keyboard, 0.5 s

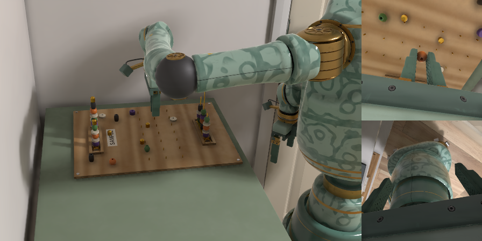R 360 868 1314, 0 100 0, 59 0 81, 110. L -50 656 1183, -1 100 0, -19 0 98, 17. Base. Camera 1583, 2 50 86, 100 -3 0

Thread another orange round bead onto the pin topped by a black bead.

L> d92 r30 w48 x17
